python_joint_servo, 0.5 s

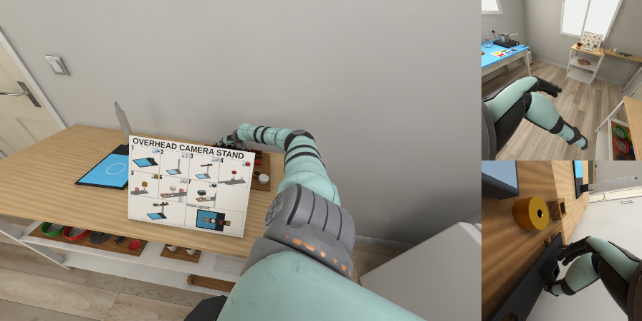R joints 21 83 -35 60 116 -25 -61, 476 -708 55, 22 -53 -82, 93 38 0, 43, tips 13 12 105, 18 67 105, 3 67 105. L joints 25 140 6 126 -100 63 -60, 434 300 451, 64 -40 -65, -43 -89 13, 81, tips 13 10 103, 18 -89 104, 3 -89 105. Torso joints 279. Base. Head -60 37. Camera 82 -77 567, 34 -69 -64, -86 -50 8
right.servo_j([0.365, 1.452, -0.610, 1.046, 2.021, -0.429, -1.069])
right.gripper.move(0.043)
right.move_thumb(0.013, 0.012, 0.105)
right.move_index(0.018, 0.067, 0.105)
right.move_middle(0.003, 0.067, 0.105)
left.servo_j([0.443, 2.439, 0.102, 2.193, -1.749, 1.104, -1.048])
left.gripper.move(0.081)
left.move_thumb(0.013, 0.010, 0.103)
left.move_index(0.018, -0.089, 0.104)
left.move_middle(0.003, -0.089, 0.105)
torso.move(0.279)
base.move(0.000, 0.000, 0.000)
head.move(-1.049, 0.646)

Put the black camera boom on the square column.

right.servo_j([0.372, 1.402, -0.588, 0.988, 2.028, -0.440, -1.127])
right.gripper.move(0.007)
right.move_thumb(0.013, 0.027, 0.104)
right.move_index(0.018, 0.053, 0.105)
right.move_middle(0.003, 0.054, 0.105)
